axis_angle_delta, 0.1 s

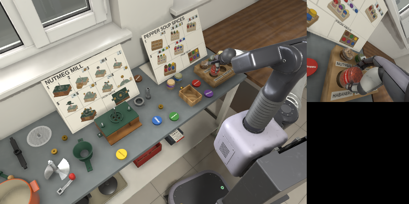R 547 -265 102, 0 0 -100, 90 -43 0, 40, tips 12 13 105, 20 65 105, 5 65 105, -8 36 47. Base. Camera -172 446 1019, 55 -25 -79, -41 -91 0

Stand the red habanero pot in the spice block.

position: 0.1 0.1 -0.4; gripper: 2.5; thumb: 0.3 3.5 -1.2; index: -0.2 -1.9 -0.4; middle: 0.0 -2.0 -0.7; ring: 0.0 0.0 0.0
base: 0.0 0.0 0.0
